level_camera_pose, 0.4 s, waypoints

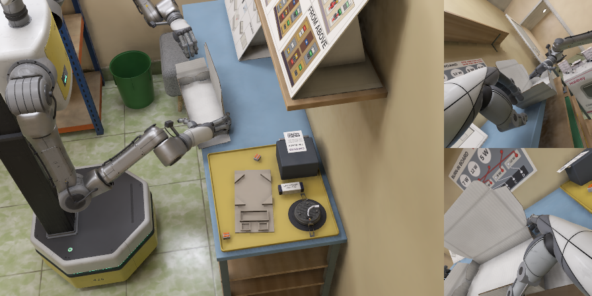R -146 1334 1259, 0 28 96, 100 0 0, 104, tips 6 -35 117, 25 137 118, 6 137 118, -12 140 112. L -214 1314 1579, 30 76 -58, -35 65 68, 25, tips 15 -30 134, 25 -71 135, 6 -72 135, -11 -72 131. Base. Camera 2170, -5 77 64, 100 6 0
R464833565500528596600500500104t500500500i500500500m500500500r500500500 L447828645530576442465565568025t500500500i500500500m500500500r500500500 B500500500

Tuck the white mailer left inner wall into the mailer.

R463834565500528596600500500104t500501501i500499500 L447829645529576442465565568025t500500501i501500501m500501500r500501500
